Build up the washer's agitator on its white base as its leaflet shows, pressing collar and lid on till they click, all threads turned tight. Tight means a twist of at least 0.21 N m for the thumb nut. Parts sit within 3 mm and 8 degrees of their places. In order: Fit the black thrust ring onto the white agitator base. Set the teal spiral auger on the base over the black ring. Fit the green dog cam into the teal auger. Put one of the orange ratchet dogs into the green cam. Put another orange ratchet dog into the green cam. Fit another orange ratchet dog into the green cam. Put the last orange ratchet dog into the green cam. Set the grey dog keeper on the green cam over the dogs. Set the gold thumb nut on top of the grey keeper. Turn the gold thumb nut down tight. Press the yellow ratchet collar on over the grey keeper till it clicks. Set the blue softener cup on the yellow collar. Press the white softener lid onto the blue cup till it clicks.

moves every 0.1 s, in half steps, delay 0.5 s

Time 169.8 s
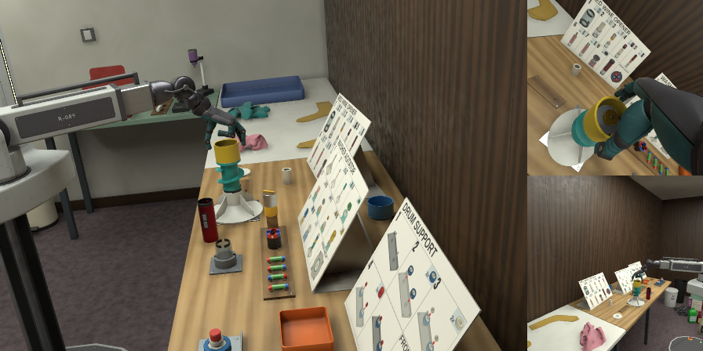C522 R461636671499600501598501518093t515493622i524601620m506602623r492530576l483531566e413587651

R559474405496558504500
R565486395496566504500
R567490391494566504500
R567492389494568504500l500500501
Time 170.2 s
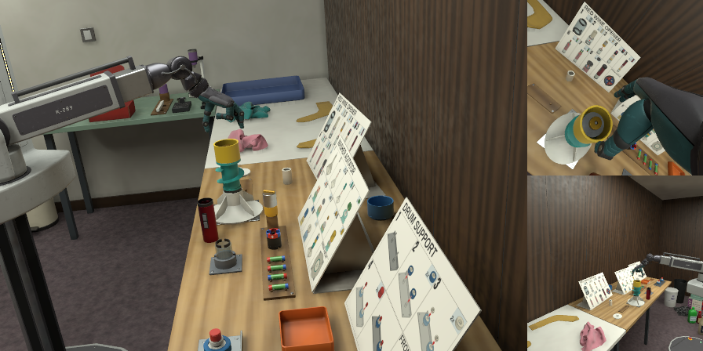C522 R463620669499600501599501513092t515494622i524600620m506602623r492531578l483532569e414575651

R569494389494568506500
R567494391496566506500
R565492393496564504500
R559492401496560504500
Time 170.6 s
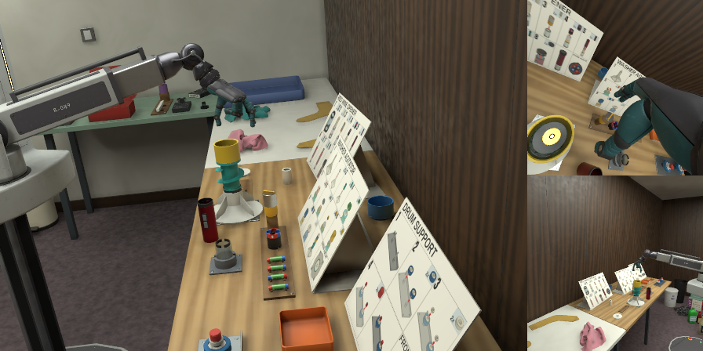C522 R474614650496600500596504471092t515494622i524600620m506602623r492531578l482532570e424568646

R551494417498550504500
R539498435498538504500
R527498454498526504500
R516498474498516502500
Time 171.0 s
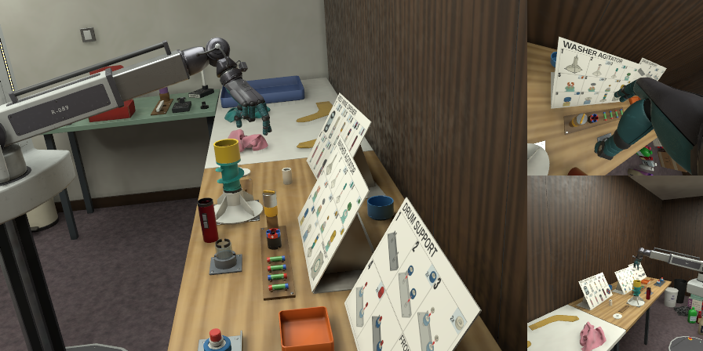C522 R488613627492600500571506430092t515494622i524600620m506602623r492531578l482532570e444565638

R506500488
hold
R500500496
hold
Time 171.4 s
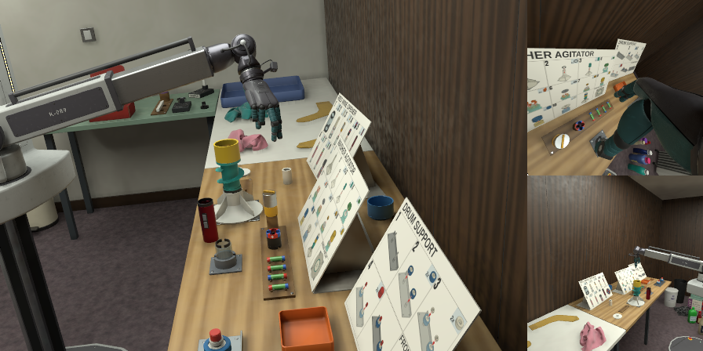C522 R498611612489599503544507410092t515494622i524600620m506602623r492531578l482532570e462563630

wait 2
B504505500
B512513500
B521521500
B529529500
